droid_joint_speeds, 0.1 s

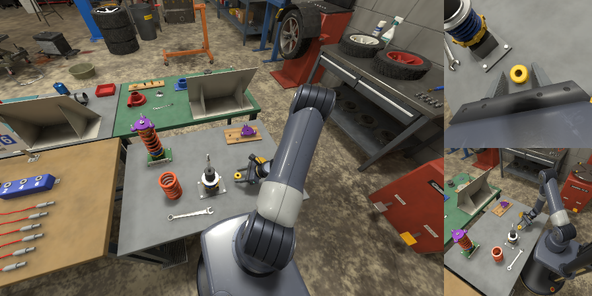R joints 39 64 109 75 49 9, 395 -63 37, 38 64 -67, 86 -51 0, 58. Torso joints 523. Base. Head -16 52. Camera 14 132 802, 60 -17 -79, -27 -96 0

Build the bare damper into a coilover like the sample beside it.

[-0.01, 0.08, -0.02, 0.06, -0.01, -0.07, 0.47, 0.000, 0.000, 0.000, 0.00, 0.00, 0.00]
